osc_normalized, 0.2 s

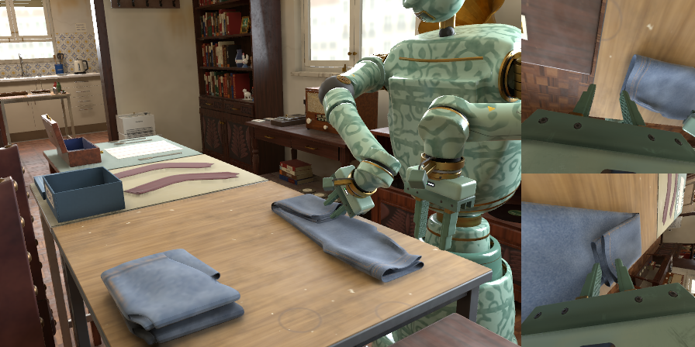R 468 -34 45, -2 -75 -66, 0 -66 75, 26. L 524 308 100, -1 -7 -100, 0 -100 7, 44. Base. Camera 1180 803 443, -50 -82 -27, -85 53 -4

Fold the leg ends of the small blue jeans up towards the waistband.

[0.001, 0.055, 0.026, 0.071, 0.004, 0.000, 0.53, 0.000, 0.000, 0.000, 0.000, 0.000, 0.000, 0.20, 0.000, 0.000, 0.000]
